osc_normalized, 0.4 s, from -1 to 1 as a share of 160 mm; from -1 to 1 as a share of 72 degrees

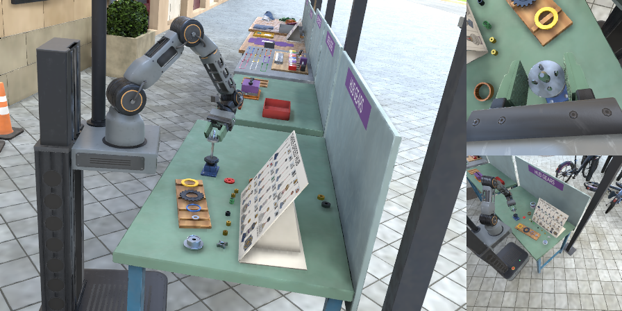R 384 54 1005, -38 -72 -58, -89 46 0, 47. Base. Camera 227 -1645 1617, 13 92 -37, 99 -10 11

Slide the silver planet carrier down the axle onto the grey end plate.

[0.003, 0.001, -0.352, 0.000, 0.000, 0.000, 0.12, 0.000, 0.000, 0.000]
